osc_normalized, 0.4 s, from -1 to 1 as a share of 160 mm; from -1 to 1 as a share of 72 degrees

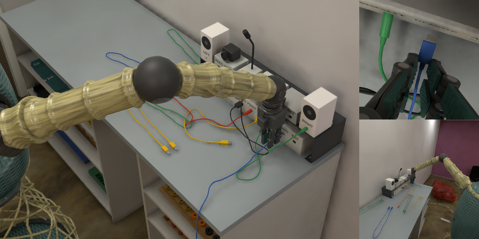R 803 -606 907, 7 0 -100, -6 -100 0, 15. Base. Camera -214 -1402 2202, 45 57 -68, 76 -65 -4

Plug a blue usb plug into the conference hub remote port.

[0.053, -0.001, 0.002, 0.000, 0.000, 0.000, 1.00, 0.000, 0.000, 0.000]
